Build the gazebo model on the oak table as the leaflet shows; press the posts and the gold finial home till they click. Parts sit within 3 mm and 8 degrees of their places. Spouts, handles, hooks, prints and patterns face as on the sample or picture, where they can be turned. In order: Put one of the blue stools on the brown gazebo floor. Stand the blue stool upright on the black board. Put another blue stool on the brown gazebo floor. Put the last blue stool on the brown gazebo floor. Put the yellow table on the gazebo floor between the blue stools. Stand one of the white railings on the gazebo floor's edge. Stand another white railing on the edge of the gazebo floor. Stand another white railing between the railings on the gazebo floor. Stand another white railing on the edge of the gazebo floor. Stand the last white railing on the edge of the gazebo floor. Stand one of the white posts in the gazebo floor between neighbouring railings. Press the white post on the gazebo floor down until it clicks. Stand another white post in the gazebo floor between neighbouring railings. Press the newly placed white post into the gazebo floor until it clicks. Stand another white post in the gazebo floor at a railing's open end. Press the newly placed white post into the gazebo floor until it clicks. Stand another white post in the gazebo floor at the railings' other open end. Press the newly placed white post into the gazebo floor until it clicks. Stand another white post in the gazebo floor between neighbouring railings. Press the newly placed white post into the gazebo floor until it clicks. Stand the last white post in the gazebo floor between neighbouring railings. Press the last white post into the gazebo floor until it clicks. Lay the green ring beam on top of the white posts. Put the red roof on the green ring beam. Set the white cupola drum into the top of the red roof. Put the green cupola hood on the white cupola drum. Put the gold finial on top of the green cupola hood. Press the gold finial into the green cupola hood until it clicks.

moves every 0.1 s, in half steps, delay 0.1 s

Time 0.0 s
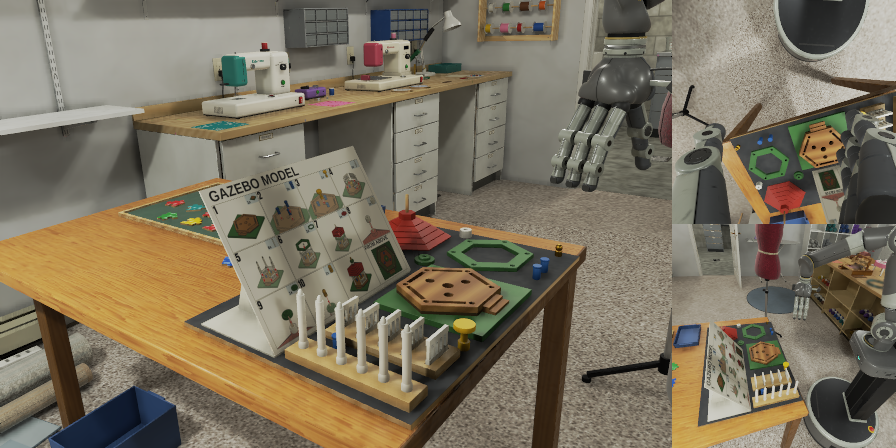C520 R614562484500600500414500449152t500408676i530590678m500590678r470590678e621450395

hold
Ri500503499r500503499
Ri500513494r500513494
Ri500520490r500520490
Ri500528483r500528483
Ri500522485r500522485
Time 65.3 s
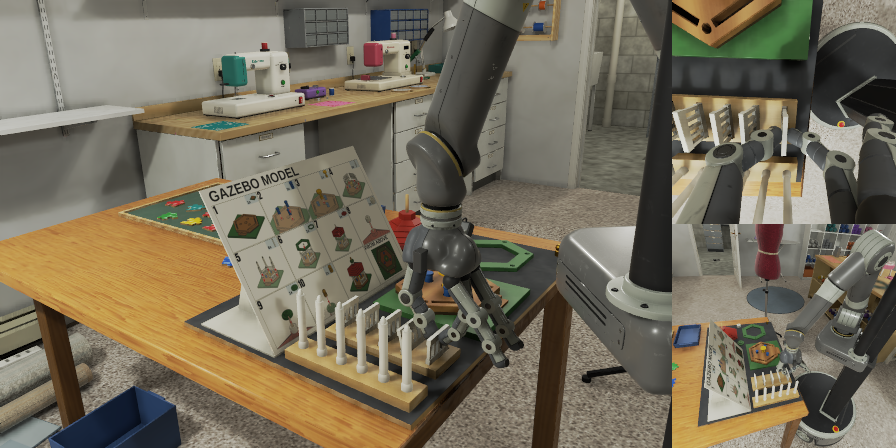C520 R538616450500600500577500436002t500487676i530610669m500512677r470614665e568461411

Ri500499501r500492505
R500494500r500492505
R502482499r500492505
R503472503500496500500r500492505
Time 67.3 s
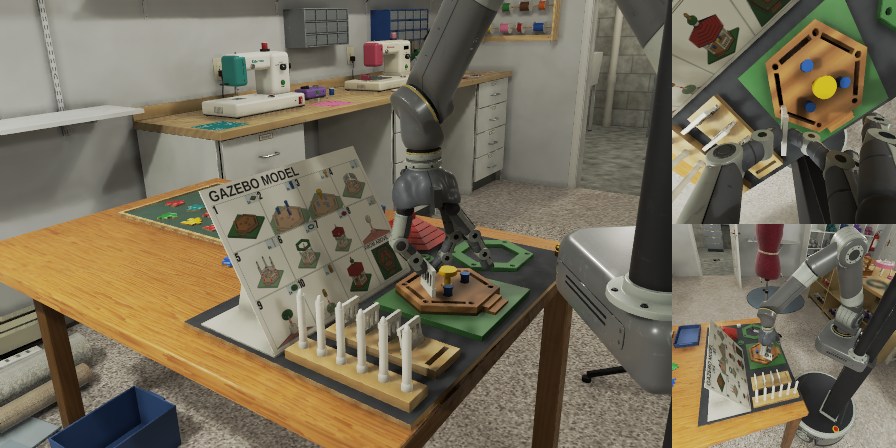C520 R539603489505600501598495521002t500487675i530608670m500512677r470598676e571461430

R482502548502476499500
R488512530500486500500
R495520514500494500500
R499518504
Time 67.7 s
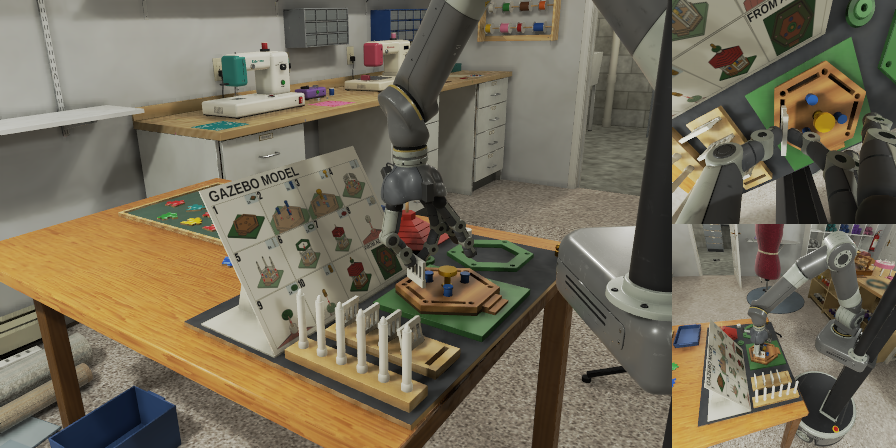C520 R535605499506600501593494536002t500487675i530608670m500512677r470598676e567465437

hold
hold
hold
hold
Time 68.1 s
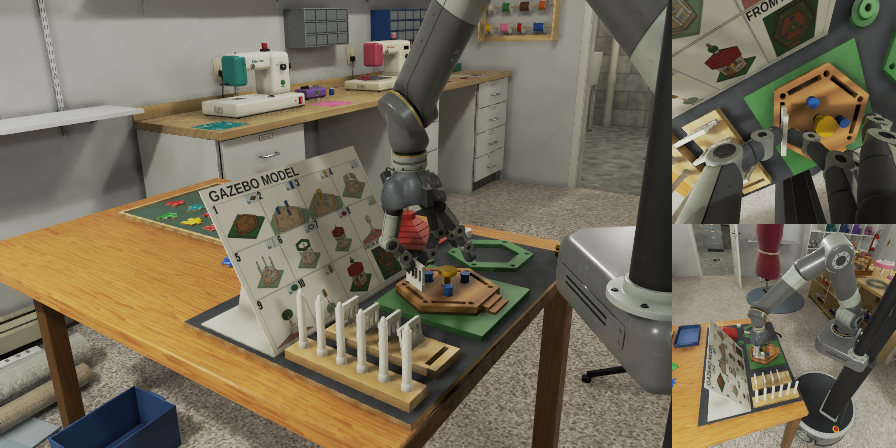C520 R536606499506600502593494537002t500487675i530608670m500512677r470598676e566466438

R500508500501500502500
R498518501
R498520501
R500518500
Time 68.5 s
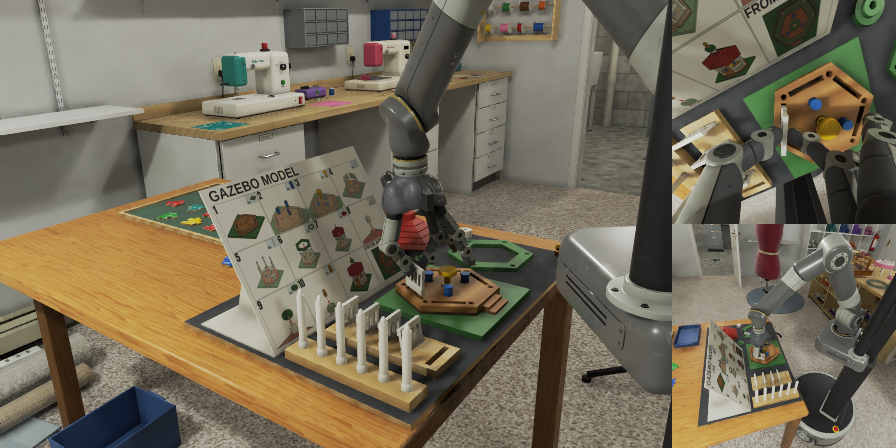C520 R535609499505600502593495537002t500487675i530608670m500512677r470598676e565467439

R502518499502500499500
R500516500
hold
R501502502
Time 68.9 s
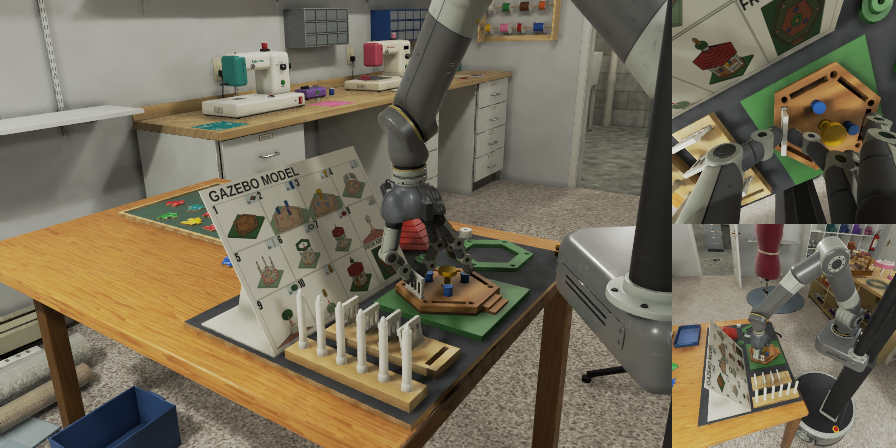C520 R535612499505600503593494537002t500487675i530608670m500512677r470598676e563469440

hold
hold
Rt500505498m500492497
Rt500502499m500497499
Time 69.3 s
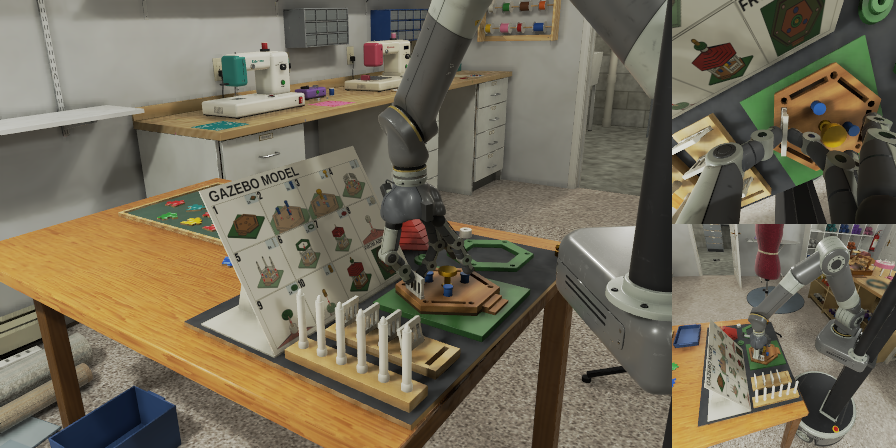C520 R535613499505600503593494537002t500487675i530608670m500512677r470598676e563469440

Rt500499500m500501500
Rt500498500m500502500
Rt500497500m500503500
Rt500497500m500503500
Rt500496500i500501499m500502500r500502499
Ri500508494r500514492
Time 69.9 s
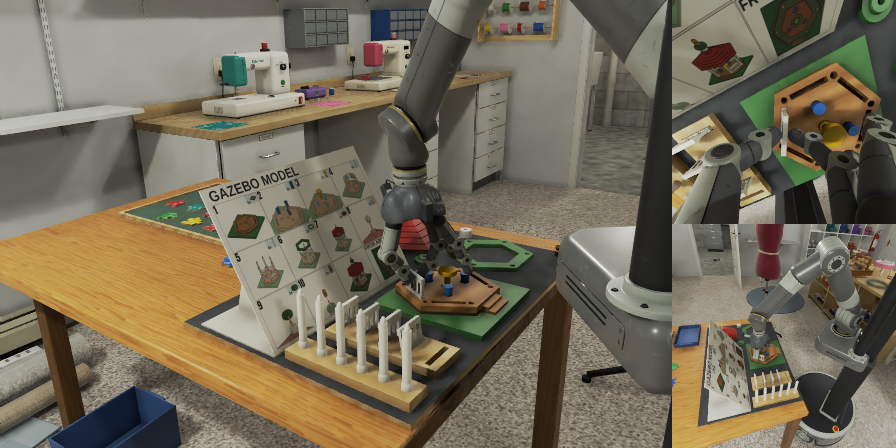C520 R535613499505600503593494537009t500484676i530608670m500516678r470598676e563469440

R500498500i500509493r500515491
R500488500i500511491r500513491
R499474498t500497500i500510492m500503500r500506495
R500462494500502500500r500514489
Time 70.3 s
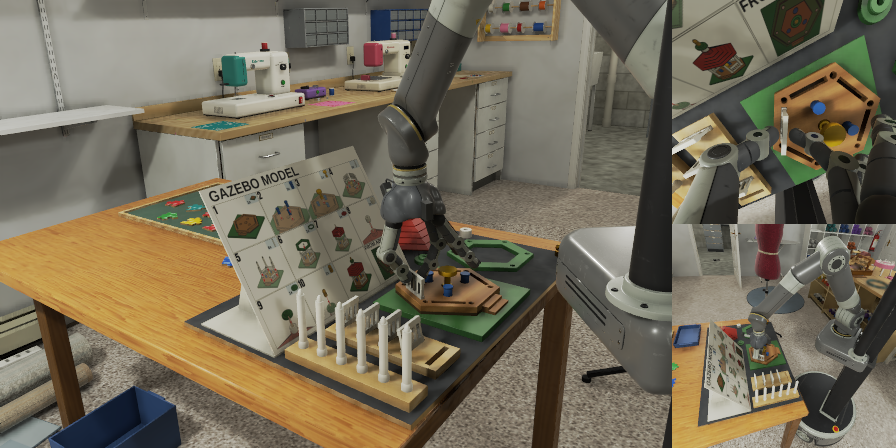C520 R535612499505600503593494537012t500481676i530616664m500517678r470611668e564469440

R499458490498508501500i500505496r500515488
R496472476498518501500
R494490464501528502500r500505496
R492498457501532502500r500502498
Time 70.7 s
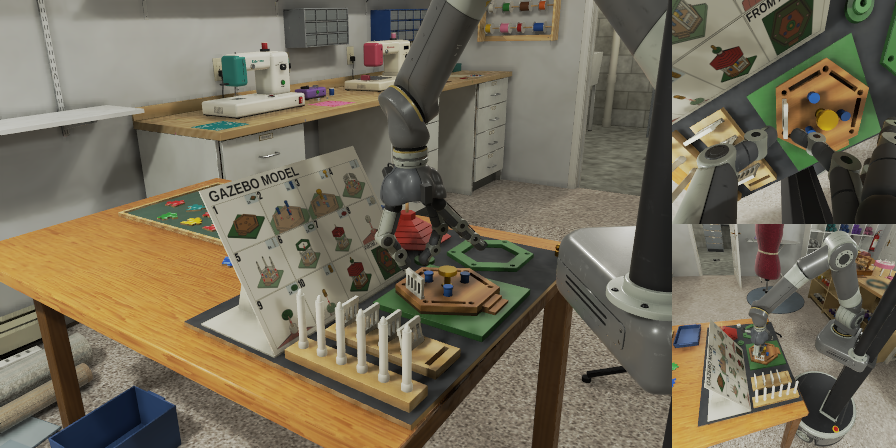C520 R535604496505600502595495530017t500479676i530624657m500520678r470623659e567465435

R492498455498534501500
R493498454498534501500
R491498453501534502500
R491498453501534502500
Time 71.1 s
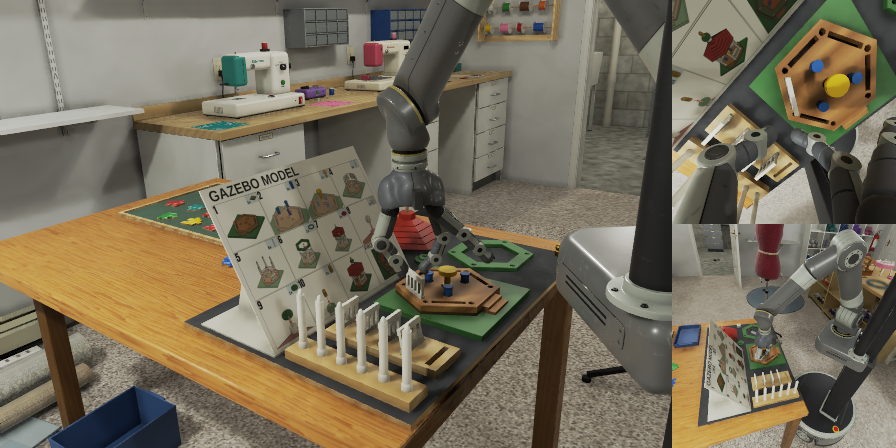C520 R533604486504600501600496504018t500479676i530624657m500520678r470624657e567463429

R493500454499534502500
R493500454499534502500
R492498455500534500500
R491498453500534500500
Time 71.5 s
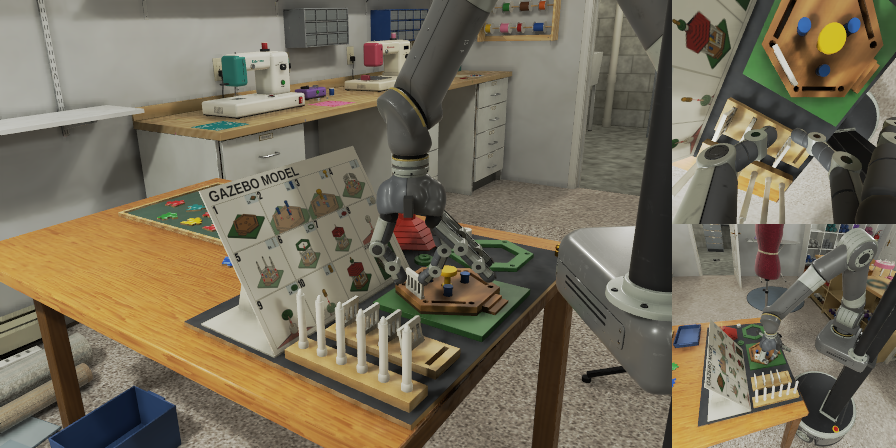C520 R531603476502600500597498477018t500479676i530624657m500520678r470625657e568461422

R491498453501534502500
R493498454501534502500
R493500454501532502500
R493506458501530502500
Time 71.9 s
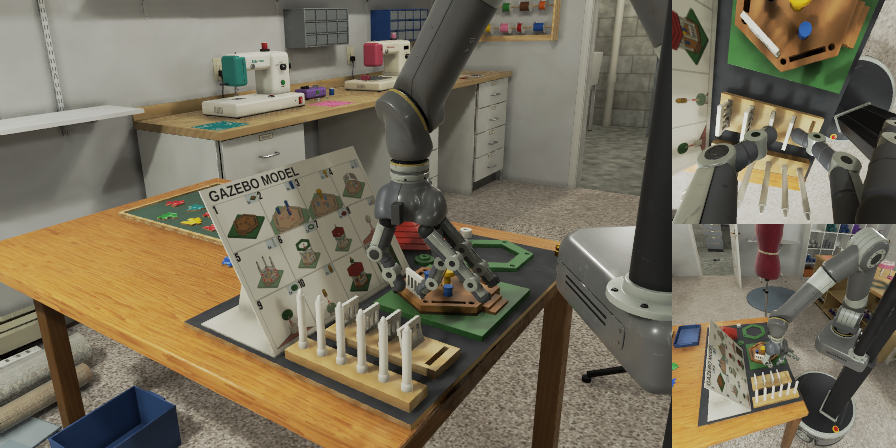C520 R529603466501600500588499452018t500479676i530624657m500520678r470625657e569460414

R495510468501524502500
R499518480498514501500
R500522494
R498516501500500500500
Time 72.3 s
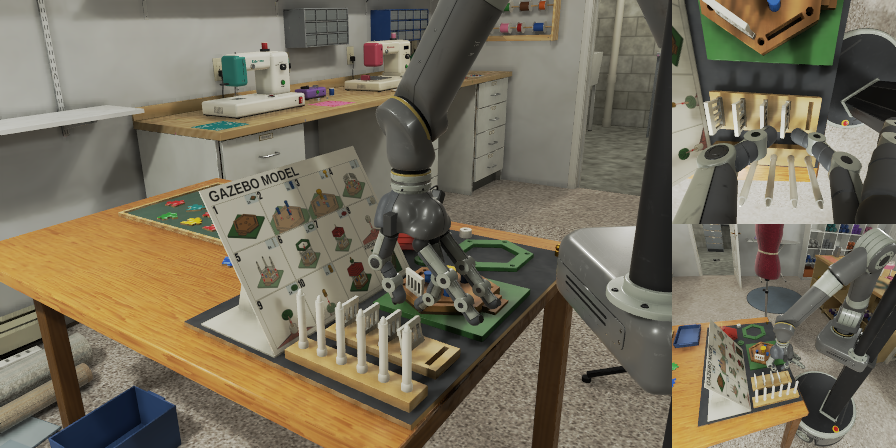C520 R528605458500600500578500437018t500479676i530624657m500520678r470625657e569460410

hold
hold
hold
R502508499
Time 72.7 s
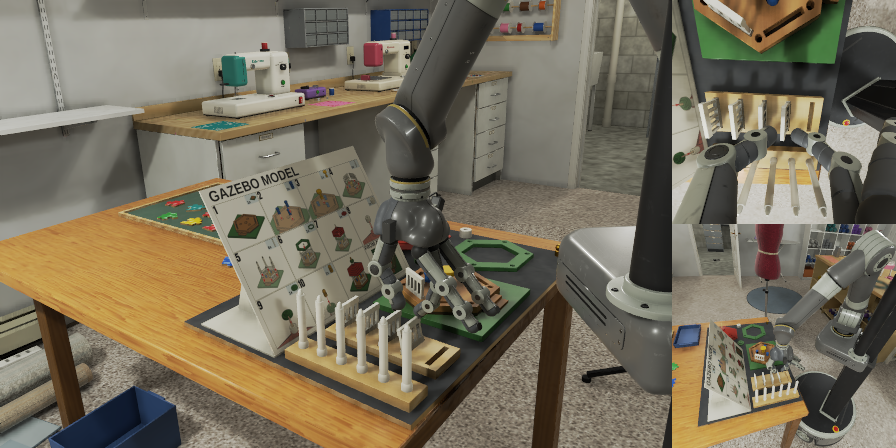C520 R528607458500600500578500437018t500479676i530624657m500520678r470625657e567461410

R504518499
R504528499
R502534499
R502528499
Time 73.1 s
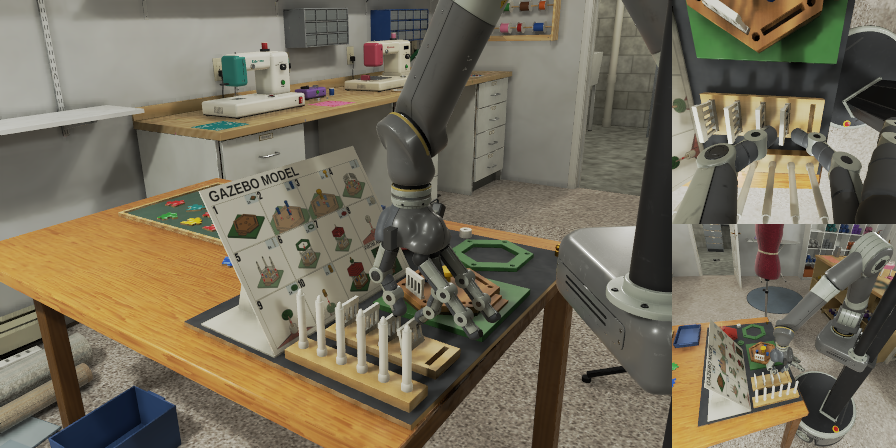C520 R528611458500600500578500437018t500479676i530624657m500520678r470625657e564463411

R502520499
R500510500
hold
hold
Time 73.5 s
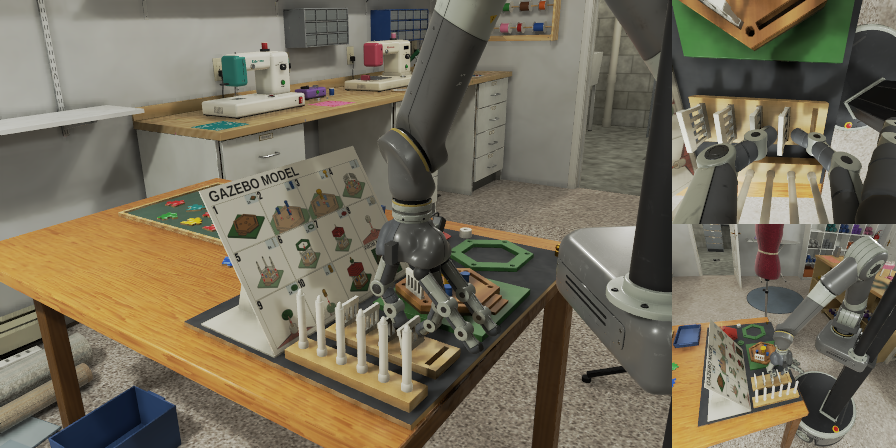C520 R529616458500600500578500437018t500479676i530624657m500520678r470625657e561465413

Rt500504500m500496500
Rm500495500
Rt500505500
Rt500505500m500495500
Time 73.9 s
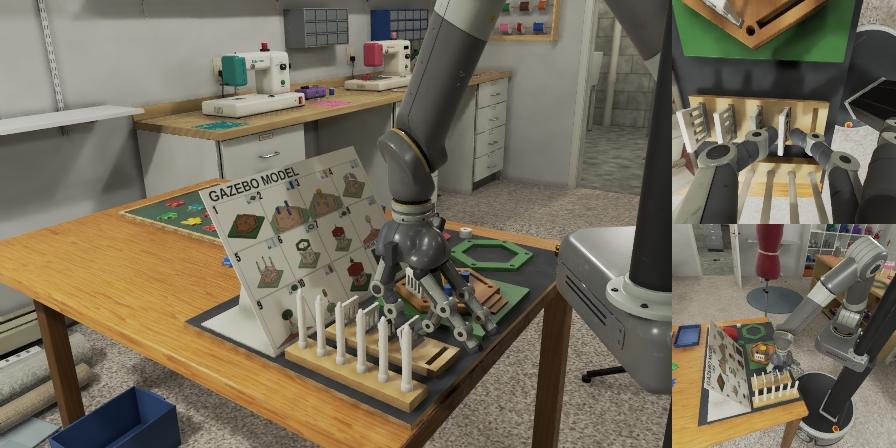C520 R529616458500600500578500437013t500481676i530624657m500517678r470625657e561465413

Rt500504500m500495500
Rt500504500m500495500
Rt500501500m500499500
Rt500503498i500499501m500495497r500498502
